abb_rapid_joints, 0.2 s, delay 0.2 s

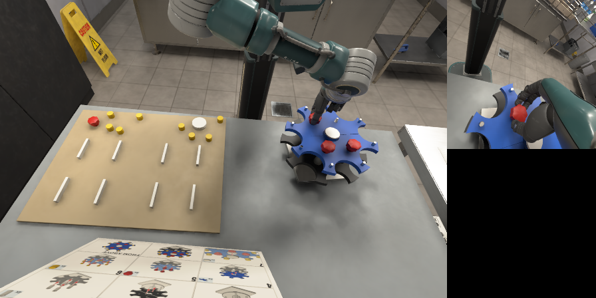R joints 91 29 -108 101 120 -66 -83, 407 5 154, 7 -6 -100, -79 61 -9, 25, tips 15 26 124, 25 66 125, 6 67 125, -10 41 61, -20 39 55. Torso joints 817. Base. Camera 808 -357 611, -58 13 -81, 17 98 4
MoveAbsJ [90.7,29.5,-107.7,100.7,120.2,-65.7,-82.7], vmax, fine, tool0;
g_MoveTo 25.1;
Set_thumb [14.6,26.3,124.0];
Set_index [24.7,65.7,125.0];
Set_middle [5.6,66.9,124.7];
Set_ring [-9.6,40.5,61.3];
Set_little [-20.5,38.9,55.5];
Set_torso [816.7];
Set_base [0.0,0.0,0.0];

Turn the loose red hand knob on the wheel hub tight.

MoveAbsJ [100.6,35.4,-121.2,113.8,106.2,-35.2,-32.6], vmax, fine, tool0;
g_MoveTo 9.8;
Set_thumb [20.7,70.1,101.4];
Set_index [20.7,42.6,116.1];
Set_middle [5.6,45.9,114.7];
Set_ring [-9.5,41.4,56.8];
Set_little [-20.5,39.9,52.3];
Set_torso [818.1];
Set_base [-0.1,0.0,0.0];
